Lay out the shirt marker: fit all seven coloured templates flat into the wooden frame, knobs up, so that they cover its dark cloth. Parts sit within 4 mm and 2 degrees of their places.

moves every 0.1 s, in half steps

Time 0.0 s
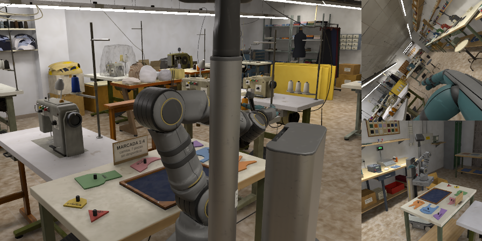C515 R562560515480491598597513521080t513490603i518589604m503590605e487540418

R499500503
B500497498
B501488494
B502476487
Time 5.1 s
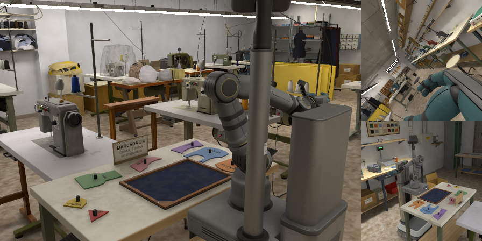C515 R628560567506492600599513495047t513509605i520570606m505569605e529540493

R467482596483460485500
R449480627476446480500e574476506
R429484651471434473500e590474514
R406494669469424467500e604476530
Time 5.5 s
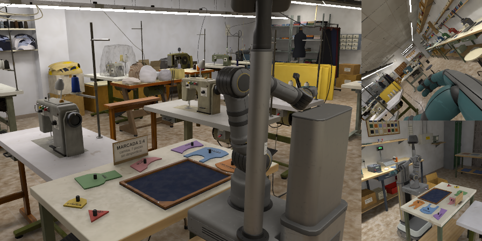C515 R619557586478506597597503522047t513509605i520570606m505569605e541536494

R382508679466416460500e607482553
R359528680464410454500
R340548673463406448500
R324570660464406444500
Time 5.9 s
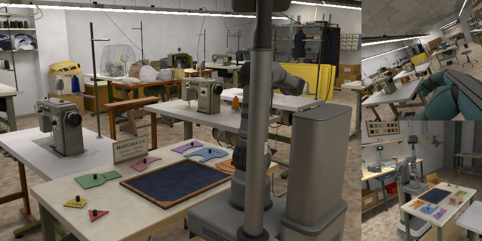C515 R595562617438536570572491569047t513509605i520570606m505569605e559534506

R316588642466408438500e554532629
R314602621469414437500e526544634
R318610600474420437500e499552633
R331610579479430439500
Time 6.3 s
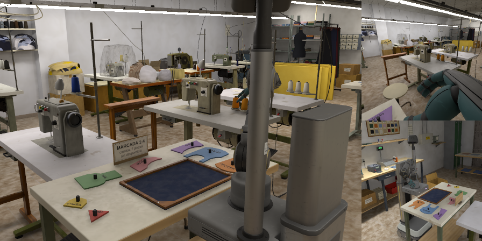C515 R564579638433570522522490597047t513509605i520570606m505569605e566541528

R349604559485438443500
R371592543489448448500
R395576529493460457500
R423556519496472469500
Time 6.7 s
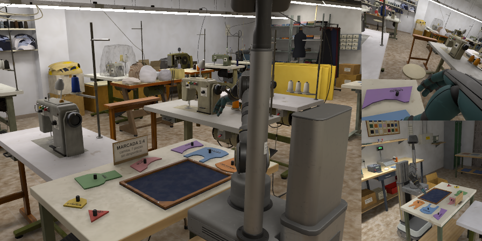C515 R540597646456590496485498599047t513509605i520570606m505569605e560550544

R452534509499482481500
R478516505
hold
hold
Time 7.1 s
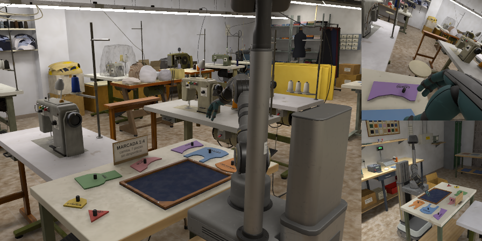C515 R535602647464593492477500597047t513509605i520570606m505569605e557553548

R500498500500500500500
hold
R500500500
R500506500e502506499
R500518500e502520499
R500534500e502536499
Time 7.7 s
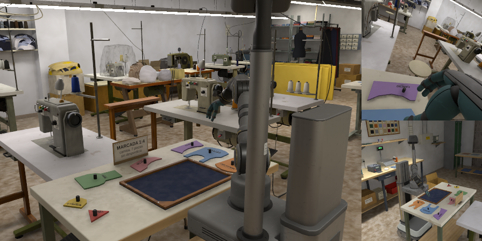C515 R535603647464593492477500597047t513509605i520570606m505569605e557554548

R500550500e500548500
R498562501e501552502
R498560501e500552500
R498556501e500550500
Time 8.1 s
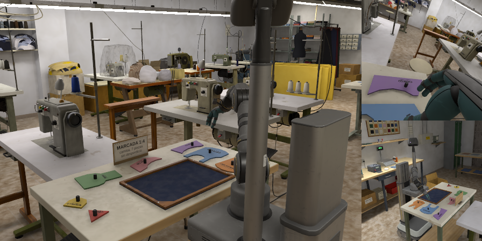C515 R535613647464593492477500597047t513509605i520570606m505569605e557563548

R500548500e500550500
R500548500e500550500
R500550500e500550500
R500548500e500550500
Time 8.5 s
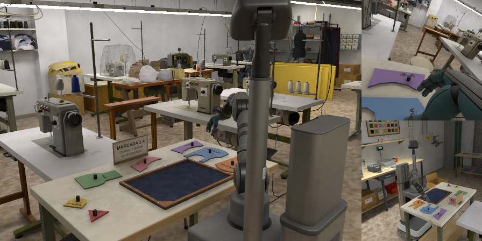C515 R535622647464593492477500597047t513509605i520570606m505569605e557572548

R500550500e500550500
R500548500e500550500
R500548500e500550500
R500540500e499548498
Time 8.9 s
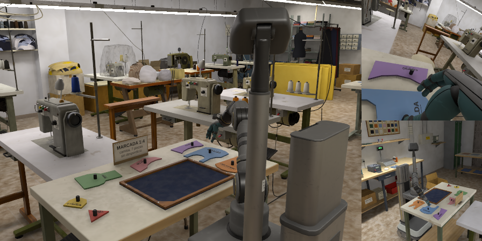C515 R535631647464593492477500597047t513509605i520570606m505569605e557581548

R500524500e499538498
hold
hold
R498500501
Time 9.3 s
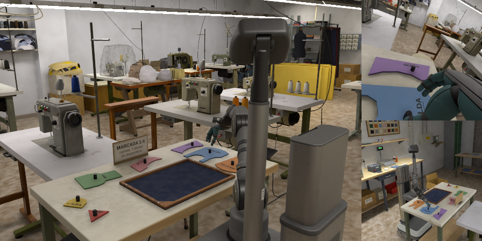C515 R535634647464593492477500597047t513509605i520570606m505569605e557585548

hold
hold
R500500500
R500502500t500506500i500495500m500494500
R499508498t500511500i500489500m500489500
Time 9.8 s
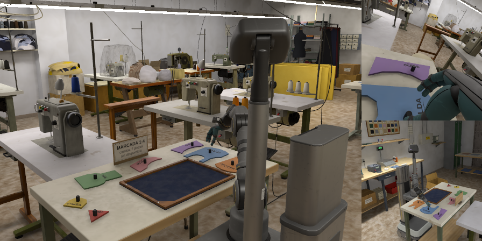C515 R535634647464593492477500597046t513510605i520569606m505569605e557585548

R499516498t500512500i500488500m500488500
R501526497t500501500i500499500m500499500
R501534497t500506499i500497499m500497499
R499538498t500503500i500496500m500497500
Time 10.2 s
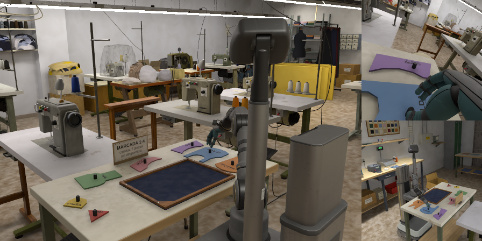C515 R535638647464593492477500597030t513518605i520561606m505561605e558585548

R499536498t500503499i500496499m500497499
R500532500t500506499i500495499m500496499
R500524500t499500500i500499500m500499500
R498516501t500504499i500498500m500498500
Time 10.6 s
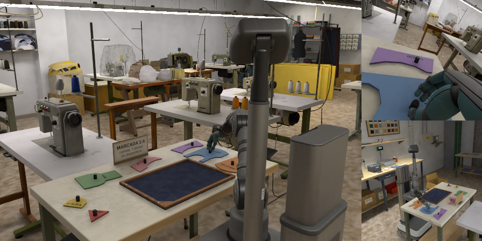C515 R535643646464593492477500597019t513524604i520556605m505556604e558586548

R498510501t500499501i500500501m500500501
Rt500502500m500499500
R500502500t501506499i500498499m500497499
Rt500499500i500501500m500500501
Ri500501500m500501501
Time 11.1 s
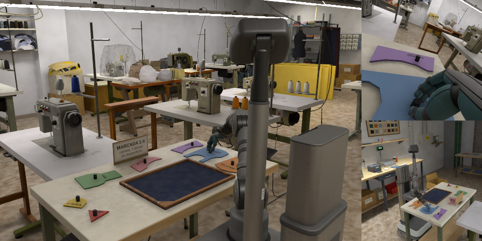C515 R535645646464593492477500597016t513526604i520554605m505554604e558586549

hold
Rt500504500i499495499m498500500
Rt500506500i498494498m499496500
Ri499494498m499494498
